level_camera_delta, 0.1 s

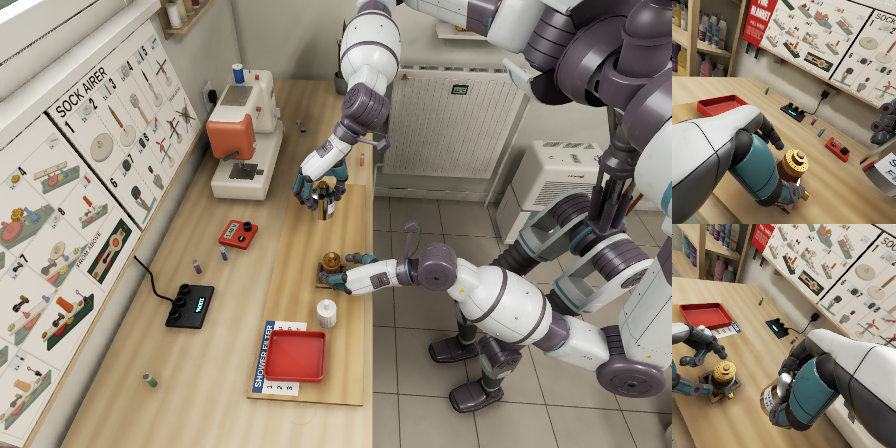R -28 656 688, 0 100 0, -92 0 -39, 50, tips 21 17 153, 30 86 154, 6 89 155. L 14 769 557, -54 56 63, 76 0 65, 42, tips 22 -15 153, 21 -100 155, 8 -54 93. Camera 850, 1 74 68, 100 -1 0

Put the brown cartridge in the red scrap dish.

R500500500500500500485t504535493i499479494m501486496 L493502509500500500491t500492500i501508500m500500498
